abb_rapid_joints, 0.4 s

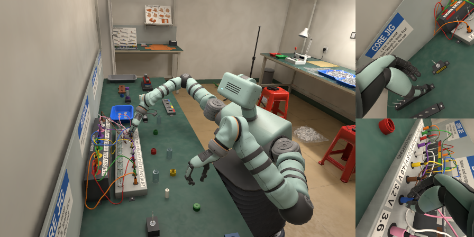R joints 114 118 -103 112 117 -35 -41, 554 -445 63, 37 -27 -89, 63 78 3, 4, tips 13 31 104, 20 48 105, 5 48 106. L joints 94 65 -23 109 123 -135 95, 576 207 231, 0 0 -100, -99 17 0, 22, tips 12 -22 105, 20 -56 106, 6 -56 105. Torso joints 72. Base. Camera 956 679 747, -47 -76 -45, -86 51 5
T_ROB_R: MoveAbsJ [114.4,117.9,-103.1,112.1,117.4,-34.6,-40.9], vmax, fine, tool0;
T_ROB_R: g_MoveTo 4.2;
T_ROB_R: Set_thumb [12.5,30.8,104.0];
T_ROB_R: Set_index [19.6,47.7,104.6];
T_ROB_R: Set_middle [5.3,47.6,105.6];
T_ROB_L: MoveAbsJ [93.8,65.5,-22.9,109.2,122.7,-134.7,94.5], vmax, fine, tool0;
T_ROB_L: g_MoveTo 21.6;
T_ROB_L: Set_thumb [12.4,-21.9,104.9];
T_ROB_L: Set_index [20.1,-56.0,105.5];
T_ROB_L: Set_middle [5.7,-56.1,105.2];
Set_torso [72.0];
Set_base [0.0,0.0,0.0];

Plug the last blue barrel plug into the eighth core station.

T_ROB_R: MoveAbsJ [113.6,115.4,-101.0,111.8,112.1,-40.1,-33.2], vmax, fine, tool0;
T_ROB_R: g_MoveTo 0.0;
T_ROB_R: Set_thumb [14.5,47.8,97.0];
T_ROB_R: Set_index [18.6,39.7,101.6];
T_ROB_R: Set_middle [4.7,38.4,101.3];
T_ROB_L: MoveAbsJ [93.9,65.4,-23.0,109.1,122.7,-134.7,94.5], vmax, fine, tool0;
T_ROB_L: g_MoveTo 22.1;
T_ROB_L: Set_thumb [12.6,-21.5,104.9];
